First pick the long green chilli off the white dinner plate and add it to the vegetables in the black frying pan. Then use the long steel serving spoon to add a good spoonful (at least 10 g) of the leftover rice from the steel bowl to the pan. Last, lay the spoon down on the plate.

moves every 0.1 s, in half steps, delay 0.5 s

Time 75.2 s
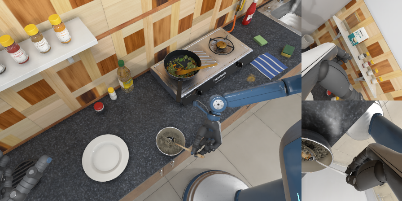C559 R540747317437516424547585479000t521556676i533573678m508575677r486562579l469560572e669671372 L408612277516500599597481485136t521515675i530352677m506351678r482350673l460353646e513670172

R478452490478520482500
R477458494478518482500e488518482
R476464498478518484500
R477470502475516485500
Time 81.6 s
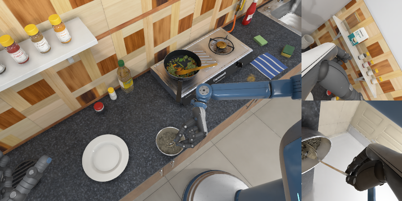C559 R519730325418514445556532424000t521556676i533573678m509574677r486562579l469560572e657680367 L408612277516500599597481485136t521515675i530352677m506351678r482350673l460353646e513670172

R510512486512502508500
R510512486512502508500e512502480
R509514488515500506500e511502482
R509516488515500506500e508500486
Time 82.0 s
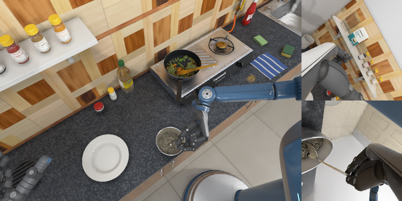C559 R521732321417514446554544428000t521556676i533573678m509574677r486562579l469560572e661679365 L408612277516500599597481485136t521515675i530352677m506351678r482350673l460353646e513670172

R508516488514500508500
R508516488514500508500
R509516490514500508500
R509516490514500508500
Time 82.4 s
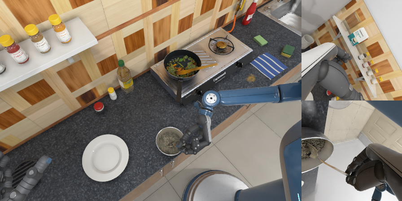C559 R523735318416515448551554433000t521556676i533573678m509574677r486562579l469560572e664679362 L408612276516500599597481485136t521515675i530352677m506351678r482350673l460353646e513670172

R509514488512500508500
R508514488512500508500
R507516489514502508500
R508518492515502506500
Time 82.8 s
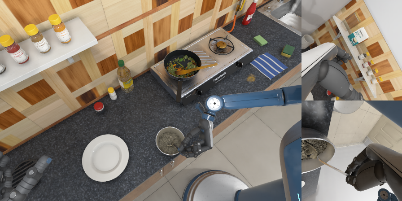C559 R524738316415515449548562438000t521556676i533573678m509574677r486562579l469560572e666678359 L408612277516500599597481485136t521515675i530352677m506351678r482350673l460353646e513670172

R506516491513500506500
R506516491512500508500
R506518493514500508500
R506518493514500508500
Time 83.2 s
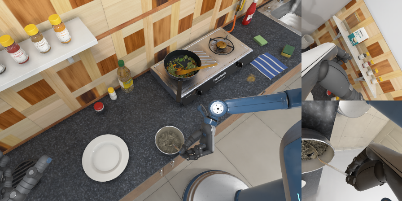C559 R525741314414515450544571445000t521556676i533573678m509574677r486562579l469560572e669678356 L408612277516500599597481485136t521515675i530352677m506351678r482350673l460353646e513670172

R506516493512500508500
R506514493512500508500
R506514493515500506500
R506514493515502506500
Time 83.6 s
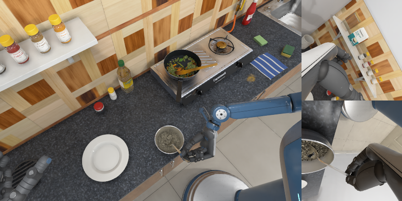C559 R526746312413515452539579453000t521556676i533573678m509574677r486562579l469560572e672677351 L408612276516500599597481485136t521515675i530352677m506351678r482350673l460353646e513670172

R505514495512502508500
R505514495512500508500
R505512495514500508500
R505512495514500508500
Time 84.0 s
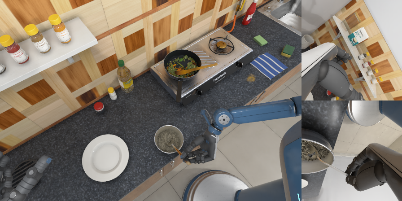C559 R527749310413514453535585460000t521556676i533573678m509574677r486562579l469560572e674677349 L408612277516500599597481485136t521515675i530352677m506351678r482350673l460353646e513670172

R505512495514500508500
R503510495514502508500
R506508493516502509500t504525490m499493497
R506508491516500509500
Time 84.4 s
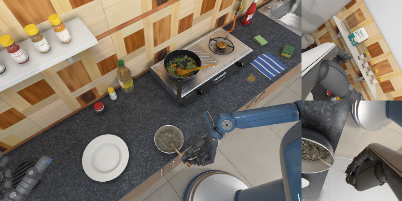C559 R527753309412514455530590469000t522556676i533574678m509574677r486562579l469560572e676677345 L408612276516500599597481485136t521515675i530352677m506351678r482350673l460353646e513670172

R508508494516498509500
R511508497518498509500
R513508499518496509500
R514506502516496510500
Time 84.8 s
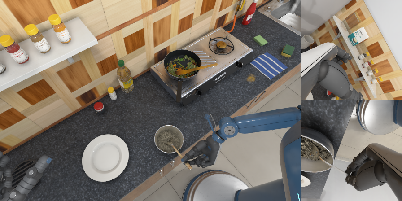C559 R528755308411513457524595478000t522556676i533574678m509574677r486562579l469560572e678676340 L408612277516500599597481485136t521515675i530352677m506351678r482350673l460353646e513670172

R515506504516494510500
R517506505516492510500
R517504507514492510500
R516502509514490510500
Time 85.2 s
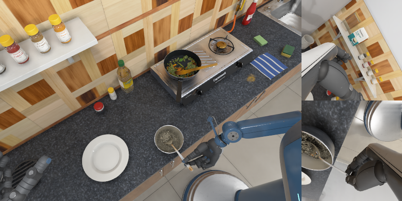C559 R529757307411512457518598491000t522556676i533574678m509574677r486562579l469560572e680676336 L408612276516500599597481485136t521515675i530352677m506351678r482350673l460353646e513670172

R516500509514488510500
R518498511514486510500
R518498511514486510500
R518498511511486511500
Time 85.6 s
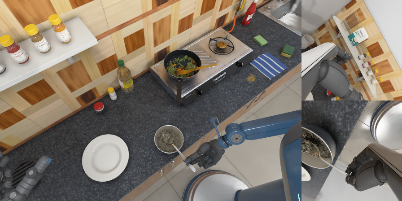C559 R532759308412510453510599503000t522556676i533574678m509573677r486562579l469560572e682674338 L408612276516500599597481485136t521515675i530352677m506351678r482350673l460353646e513670172

R517496513511486511500
R517492515510484509500m499494498
R514490516508484508500
R514488516508484508500
